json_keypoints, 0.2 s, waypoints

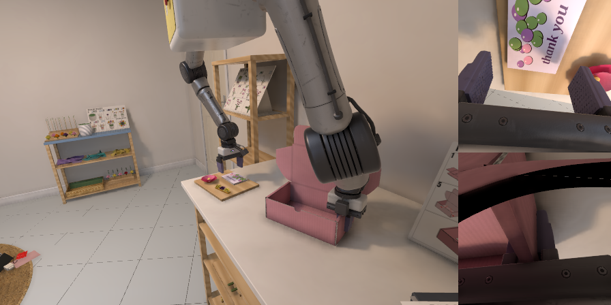R 343 -115 831, 0 0 -100, 52 -85 0, 9. L 132 399 865, 0 0 -100, -96 -28 0, 94. Base. Camera -136 -646 1293, 23 92 -31, 96 -27 -7
{"right": {"points": [343.0, -115.0, 950.6, 335.5, -102.7, 830.6, 350.9, -127.7, 830.6]}, "left": {"points": [132.1, 398.3, 985.3, 77.5, 382.8, 865.1, 187.1, 414.4, 865.4]}, "base": [0.0, 0.0, 0.000]}

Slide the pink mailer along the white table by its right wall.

{"right": {"points": [343.1, -116.0, 950.6, 328.0, -91.3, 830.5, 358.3, -141.2, 830.6]}, "left": {"points": [138.5, 371.5, 950.0, 89.5, 357.0, 829.8, 188.1, 386.7, 830.2]}, "base": [0.0, 0.1, 0.000]}
